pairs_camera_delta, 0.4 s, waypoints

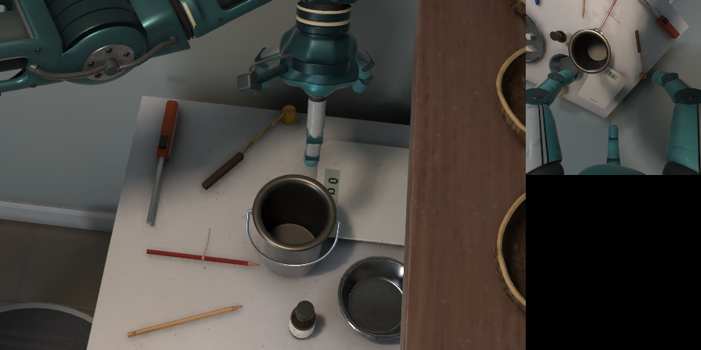R 61 -87 1031, -3 43 90, 3 -90 43, 126, tips 0 -72 153, 62 36 153, -62 36 153. Camera 1183, 2 -45 -90

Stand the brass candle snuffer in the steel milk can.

position x=-57 y=-16 z=+83 rotation rx=+1.3 ry=-5.9 rz=-11.9 grip=-26 thumb thumb_x=+0 thumb_y=+11 thumb_z=+0 index index_x=-14 index_y=-8 index_z=+0 middle middle_x=+14 middle_y=-8 middle_z=+0
